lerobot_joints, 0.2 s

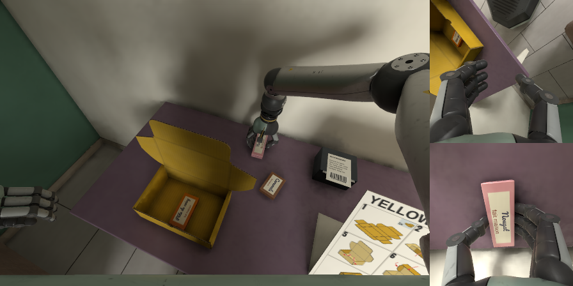R joints 94 20 -125 69 -59 15 72, 623 -189 17, 0 0 -100, 34 94 0, 40, tips 0 -29 144, 23 29 146, 0 29 146, -23 29 146. L joints 76 118 -76 134 -70 25 40, 274 416 191, 14 -40 -91, -30 86 -42, 50, tips 0 35 145, 23 -33 147, 0 -33 146, -23 -33 146. Torso joints 717. Base. Head 0 52. Camera 129 2 657, 61 0 -79, 0 -100 0
{"right_j1.pos": 93.9, "right_j2.pos": 19.9, "right_j3.pos": -124.7, "right_j4.pos": 69.4, "right_j5.pos": -59.4, "right_j6.pos": 14.8, "right_j7.pos": 72.5, "right_grip.pos": 32, "right_thumb_x.pos": 0.0, "right_thumb_y.pos": -29.0, "right_thumb_z.pos": 144.3, "right_index_x.pos": 23.0, "right_index_y.pos": 28.6, "right_index_z.pos": 146.3, "right_middle_x.pos": 0.0, "right_middle_y.pos": 28.8, "right_middle_z.pos": 146.2, "right_ring_x.pos": -23.0, "right_ring_y.pos": 28.9, "right_ring_z.pos": 146.1, "left_j1.pos": 76.1, "left_j2.pos": 118.4, "left_j3.pos": -76.4, "left_j4.pos": 134.2, "left_j5.pos": -70.0, "left_j6.pos": 25.1, "left_j7.pos": 40.5, "left_grip.pos": 40, "left_thumb_x.pos": 0.0, "left_thumb_y.pos": 34.9, "left_thumb_z.pos": 145.1, "left_index_x.pos": 23.0, "left_index_y.pos": -32.9, "left_index_z.pos": 146.7, "left_middle_x.pos": 0.0, "left_middle_y.pos": -32.6, "left_middle_z.pos": 146.4, "left_ring_x.pos": -23.0, "left_ring_y.pos": -32.9, "left_ring_z.pos": 146.4, "t1.pos": 717.3, "forward.pos": 0.0, "left.pos": 0.0, "turn_left.pos": 0.0, "pan.pos": 0.0, "tilt.pos": 52.1}

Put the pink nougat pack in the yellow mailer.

{"right_j1.pos": 96.0, "right_j2.pos": 19.7, "right_j3.pos": -126.3, "right_j4.pos": 70.9, "right_j5.pos": -58.9, "right_j6.pos": 16.2, "right_j7.pos": 73.8, "right_grip.pos": 20, "right_thumb_x.pos": 0.0, "right_thumb_y.pos": -15.8, "right_thumb_z.pos": 140.5, "right_index_x.pos": 23.0, "right_index_y.pos": 19.8, "right_index_z.pos": 144.3, "right_middle_x.pos": 0.0, "right_middle_y.pos": 20.0, "right_middle_z.pos": 144.2, "right_ring_x.pos": -23.0, "right_ring_y.pos": 20.2, "right_ring_z.pos": 144.2, "left_j1.pos": 76.1, "left_j2.pos": 118.5, "left_j3.pos": -76.0, "left_j4.pos": 134.3, "left_j5.pos": -70.3, "left_j6.pos": 25.5, "left_j7.pos": 40.5, "left_grip.pos": 39, "left_thumb_x.pos": 0.0, "left_thumb_y.pos": 34.9, "left_thumb_z.pos": 145.2, "left_index_x.pos": 23.0, "left_index_y.pos": -32.9, "left_index_z.pos": 146.8, "left_middle_x.pos": 0.0, "left_middle_y.pos": -32.4, "left_middle_z.pos": 146.5, "left_ring_x.pos": -23.0, "left_ring_y.pos": -32.7, "left_ring_z.pos": 146.5, "t1.pos": 715.1, "forward.pos": -0.1, "left.pos": 0.2, "turn_left.pos": 0.0, "pan.pos": 0.0, "tilt.pos": 52.1}
